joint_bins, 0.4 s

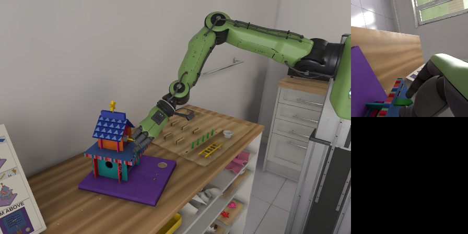R joints -42 113 96 -17 71, 539 -537 1027, 29 -55 -79, 91 42 4, 8, tips 15 30 125, 15 63 126, 7 44 71, -10 41 63. Torso joints 755. Base. Camera 1042 -18 1439, -74 -55 -39, -60 80 3

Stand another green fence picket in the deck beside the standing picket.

127 128 128 128 128 23 128 128 128 128 128 128 128 128 130 128 128 129 131 128 128 128
